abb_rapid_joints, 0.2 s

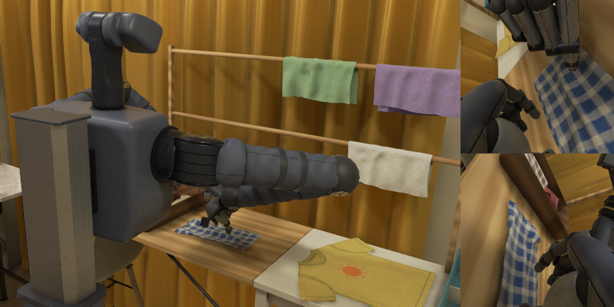R joints 79 52 -117 130 3 -41 45, 438 -94 64, 48 -4 -88, 35 93 15, 28, tips 15 17 124, 15 76 125, 7 43 74, -10 40 66, -21 39 60. L joints 103 10 -139 90 -42 5 123, 539 -35 57, 28 -2 -96, -1 100 -2, 28, tips 15 -17 124, 15 -76 125, 6 -44 74, -10 -40 66, -22 -39 59. Torso joints 698. Base. Camera -715 -689 680, 86 43 -28, 46 -89 4
T_ROB_R: MoveAbsJ [79.4,51.6,-117.3,130.4,2.9,-41.4,45.0], vmax, fine, tool0;
T_ROB_R: g_MoveTo 27.6;
T_ROB_R: Set_thumb [14.8,17.2,124.4];
T_ROB_R: Set_index [15.0,76.1,125.2];
T_ROB_R: Set_middle [6.7,43.4,73.9];
T_ROB_R: Set_ring [-9.8,40.5,66.0];
T_ROB_R: Set_little [-21.1,39.3,59.9];
T_ROB_L: MoveAbsJ [103.4,10.5,-138.7,90.3,-42.2,4.9,123.1], vmax, fine, tool0;
T_ROB_L: g_MoveTo 27.5;
T_ROB_L: Set_thumb [14.6,-17.4,124.3];
T_ROB_L: Set_index [14.8,-76.1,125.5];
T_ROB_L: Set_middle [6.4,-43.7,74.2];
T_ROB_L: Set_ring [-9.6,-40.1,66.1];
T_ROB_L: Set_little [-21.5,-38.9,59.3];
Set_torso [698.1];
Set_base [0.0,0.0,0.0];

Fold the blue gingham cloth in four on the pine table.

T_ROB_R: MoveAbsJ [81.3,48.1,-119.3,128.5,3.5,-40.1,40.0], vmax, fine, tool0;
T_ROB_R: g_MoveTo 27.4;
T_ROB_R: Set_thumb [14.9,17.1,124.4];
T_ROB_R: Set_index [15.1,75.8,125.2];
T_ROB_R: Set_middle [6.7,43.4,74.0];
T_ROB_R: Set_ring [-9.8,40.6,65.4];
T_ROB_R: Set_little [-20.6,39.4,59.1];
T_ROB_L: MoveAbsJ [104.6,8.1,-141.0,91.0,-41.7,1.7,124.1], vmax, fine, tool0;
T_ROB_L: g_MoveTo 27.6;
T_ROB_L: Set_thumb [14.7,-16.8,124.3];
T_ROB_L: Set_index [14.8,-76.2,125.4];
T_ROB_L: Set_middle [6.4,-43.4,73.6];
T_ROB_L: Set_ring [-9.6,-40.1,65.5];
T_ROB_L: Set_little [-21.3,-38.8,59.3];
